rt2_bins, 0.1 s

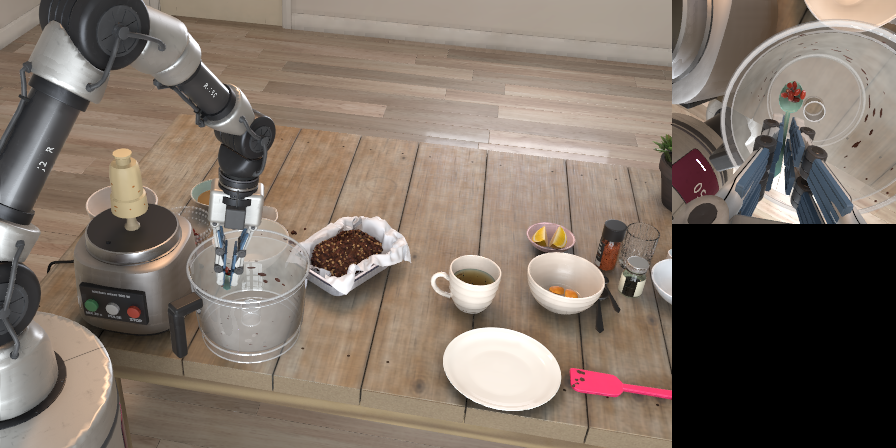R 424 118 908, -16 1 -99, 86 -49 -14, 9. Camera -37 -861 1731, 47 68 -56, 83 -55 3

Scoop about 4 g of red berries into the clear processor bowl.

0 131 131 128 113 139 131 255
